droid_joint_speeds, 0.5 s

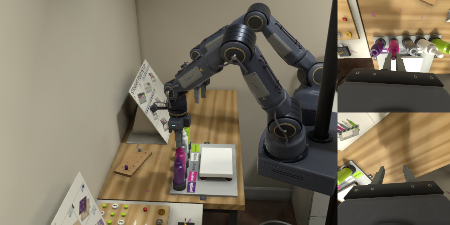R joints -36 55 -38 81 13 55 3, 542 -100 141, -1 0 -100, 0 -100 0, 52. L joints 19 21 8 109 -30 51 26, 413 313 168, 0 0 -100, 31 -95 0, 12. Torso joints 577. Base. Camera -229 1335 951, 49 -73 -48, -85 -53 -6

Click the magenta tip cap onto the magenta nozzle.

[0.00, 0.00, 0.00, 0.00, 0.00, 0.00, 0.00, 0.53, 0.00, -0.01, 0.00, 0.00, 0.00, 0.01, 0.00, 1.00, 0.000, 0.000, 0.000, 0.000]
